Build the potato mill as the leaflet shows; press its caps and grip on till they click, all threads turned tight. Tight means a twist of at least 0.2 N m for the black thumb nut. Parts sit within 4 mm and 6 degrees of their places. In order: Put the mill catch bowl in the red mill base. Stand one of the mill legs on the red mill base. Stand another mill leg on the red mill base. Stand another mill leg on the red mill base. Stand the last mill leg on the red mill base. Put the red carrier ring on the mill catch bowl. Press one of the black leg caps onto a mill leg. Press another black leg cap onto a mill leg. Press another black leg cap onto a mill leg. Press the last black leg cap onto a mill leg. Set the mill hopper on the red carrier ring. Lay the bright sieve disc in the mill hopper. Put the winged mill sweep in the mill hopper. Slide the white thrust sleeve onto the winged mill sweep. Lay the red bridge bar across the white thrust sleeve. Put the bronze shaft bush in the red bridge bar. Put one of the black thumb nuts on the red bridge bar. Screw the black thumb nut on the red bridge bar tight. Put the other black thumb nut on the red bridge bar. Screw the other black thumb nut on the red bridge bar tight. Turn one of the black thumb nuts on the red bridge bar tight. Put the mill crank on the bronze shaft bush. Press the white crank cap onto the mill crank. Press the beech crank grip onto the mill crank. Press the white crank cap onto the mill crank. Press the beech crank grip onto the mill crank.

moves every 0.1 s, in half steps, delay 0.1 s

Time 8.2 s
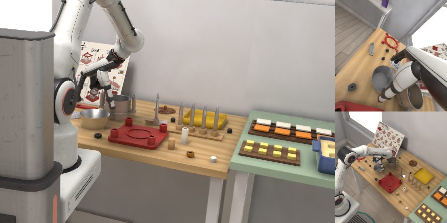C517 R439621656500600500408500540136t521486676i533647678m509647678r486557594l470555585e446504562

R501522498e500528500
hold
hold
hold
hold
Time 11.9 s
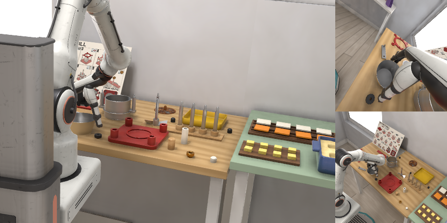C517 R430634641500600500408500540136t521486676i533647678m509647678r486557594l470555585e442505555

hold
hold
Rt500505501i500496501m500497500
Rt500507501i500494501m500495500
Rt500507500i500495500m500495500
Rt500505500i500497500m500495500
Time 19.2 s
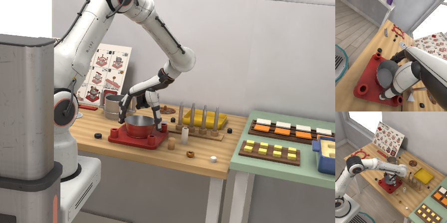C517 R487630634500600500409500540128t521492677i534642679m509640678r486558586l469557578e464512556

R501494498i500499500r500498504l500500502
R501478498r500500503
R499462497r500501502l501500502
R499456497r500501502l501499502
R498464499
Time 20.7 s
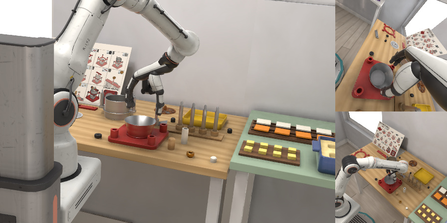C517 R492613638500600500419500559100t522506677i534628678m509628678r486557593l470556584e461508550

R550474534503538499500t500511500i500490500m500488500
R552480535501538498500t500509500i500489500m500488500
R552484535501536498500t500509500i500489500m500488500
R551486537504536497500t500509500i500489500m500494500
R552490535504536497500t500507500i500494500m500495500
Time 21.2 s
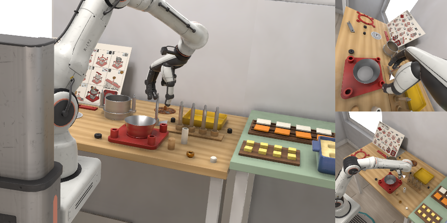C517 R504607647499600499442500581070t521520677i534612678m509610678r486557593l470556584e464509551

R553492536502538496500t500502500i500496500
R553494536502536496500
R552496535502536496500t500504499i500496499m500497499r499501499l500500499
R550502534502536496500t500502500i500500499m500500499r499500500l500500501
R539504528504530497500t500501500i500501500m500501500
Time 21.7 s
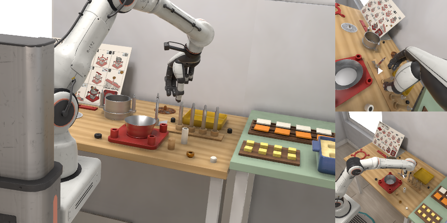C517 R519606657499600499473501596057t521527677i534604678m509605678r486557593l470556584e467512554

R526508519504520497500r500500501
R514504508502510496500
R502502501
hold
hold
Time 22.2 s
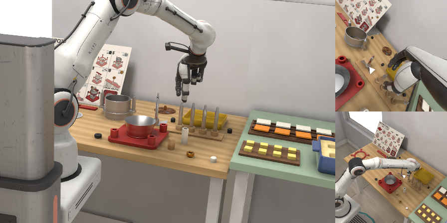C517 R526607662500600500489500599057t521528677i534606678m509605678r486557594l470556585e468513556

hold
hold
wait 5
R496506498t500506500i500494500m500494500
R497514496t500512500i500488500m500489500
R499522497t500512500i500487500m500488500
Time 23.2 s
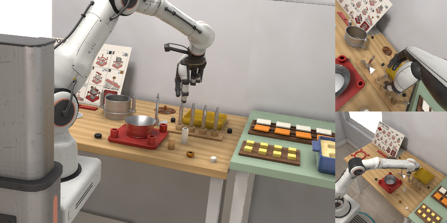C517 R525608662500600500489500599050t521531677i534602678m509602678r486557594l470556585e468513556

R499524497t500502500i500498500m500499500l501500499
R499530497t501506499i500497499m500497499r500500498l501500498
R498530499t500503500i500498500m500497500r501500500l501500500
R498526499t500503499i500496499m500497499r500500499l500500499
R497520496500500500500t499500500i500499500m500499500r500500501l500500501
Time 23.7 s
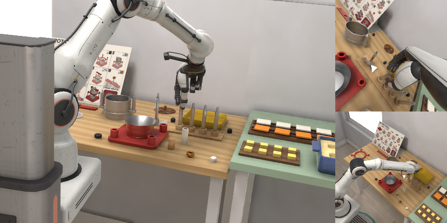C517 R525616662500600500489500599029t522542676i534592678m509593678r486557593l470556584e469515557

R499516497t500502500i500499500m500499500
R498512499t500506499i499498500m500497500r500500498l500500498
R498506499t500499500i500501500m500500501r499500500l501500500
Rt500498500i500501500m500500501r500500501l500500501
Rt500497501
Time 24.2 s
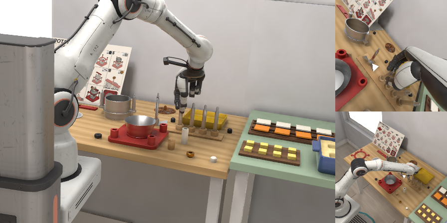C517 R525620662500600500489500599026t521544676i533591678m509591678r486557593l470556584e470516558

hold
Rt500501500i500498500m500496499
Rt500505500i500496500m500494499
hold
Rt500504500i500496500m500495500
Rt500504500i500496500m500496500
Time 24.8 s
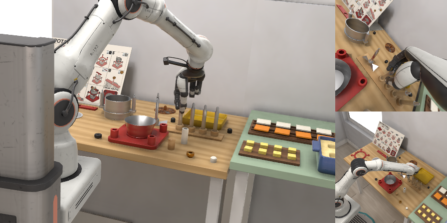C517 R525620662500600500489500599019t521546677i533588678m509586678r486557594l469556585e470516558

Rt500504500i500496500m500496500
Rt500504500i500496500m500495500
Rt500504500i500496500m500496500
Rt500504500i500496500m500495500
Rt500499500i500498500m500499500
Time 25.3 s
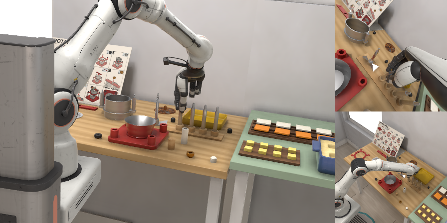C517 R525620662500600500489500599008t522551677i534582678m509579678r486557594l469556585e470516558

Rt500504498m500499499r500500499l501500499
Rt501510497i499497499m500497498r500500496l501500496
Rt501514496i499495498m500495498
Rt501511497r500500496l501501496
Rt501511497i499493498m499495498r500500496l501501496
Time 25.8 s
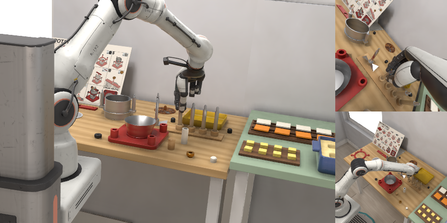C517 R525620662500600500489500599005t522553676i534582678m509578678r486557590l470556581e470516558

Rr500500496
Rr500501496l500501497
R499494497i498491497r500501496l500501497
R497468496
R492440493r499501496l500501497
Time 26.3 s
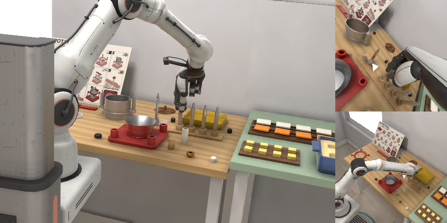C517 R525619662500600500489500599003t522554676i534582678m508576677r487557584l470558576e470516558

R466430479
R437438461t501509497r499501497l500501497
R419446449500500500500t501510497r500502498l500501498
R413452443
R411462442r500502499
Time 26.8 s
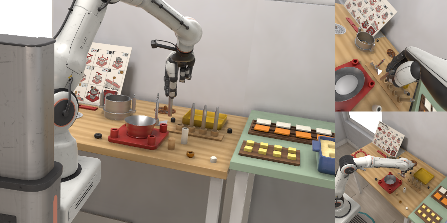C517 R512603653501600501489499599003t521554676i534582678m508576677r486559580l469559572e459505547

R407466440499500502500i498491497r499502499
R407472440
R408478438
R407486440498498504500
R407494440
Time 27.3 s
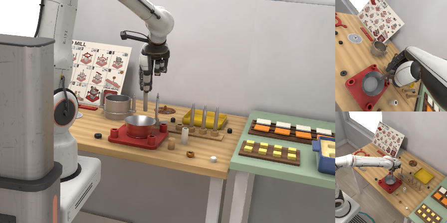C517 R487596637501600502490498599003t521554676i534582678m508576677r485561579l469560572e440496527

R407506440499498502500
R414520444
R434538455
R457550470498500504500
R476548485
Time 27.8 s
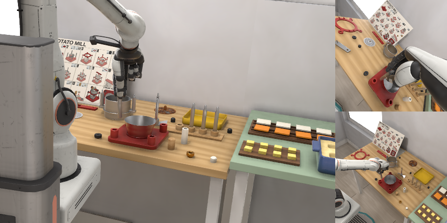C517 R466601623501600503489497599003t521554676i534582678m508576677r485561579l469560572e427496508

R490534492i497490497m501498500
R497516496
hold
R500500500
hold
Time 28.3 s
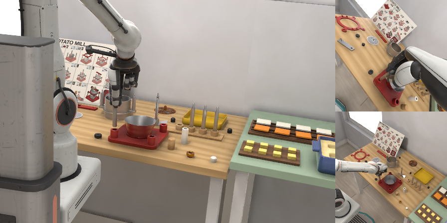C517 R464608621500600502489498599003t521554676i534581679m509576677r485561579l469560572e428495509

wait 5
R502500501
hold
hold
R501498498
Rt502511497i498490496
R501500498502500501500
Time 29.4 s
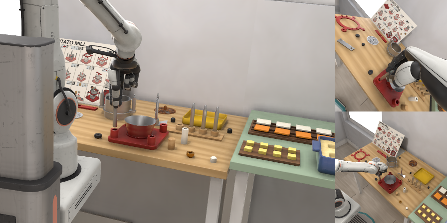C517 R464608622500600502489498599003t521554676i534581679m509576677r485561579l469560572e428495509

R501504498504500502500
R504506497504500502500
R504508497503500504500
R504510497503500504500
R501510498
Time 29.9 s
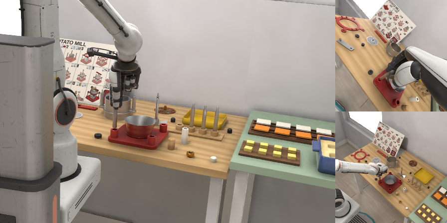C517 R464609622497600505489495599003t522554676i534581678m509576677r485561579l469560572e429495510

R501510498
R501510498
R500498500
R498498499
hold
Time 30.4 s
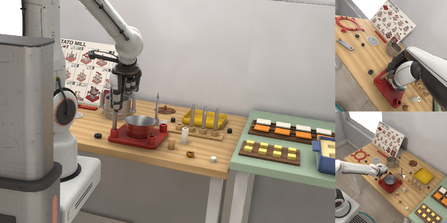C517 R465611621497600505489495599003t521554676i534581678m509576677r485561579l469560572e429495511

hold
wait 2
R501490498
R501480498
R501484498
hold
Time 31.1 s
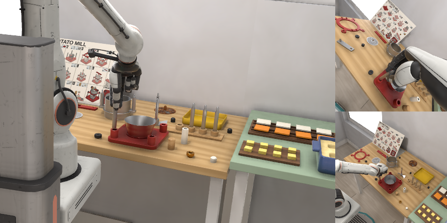C517 R464609621497600505489495599003t521554676i534581678m509576677r485561579l469560572e428495510

Rt503511497m500499500
hold
hold
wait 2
R500500500
R500504500500500496500
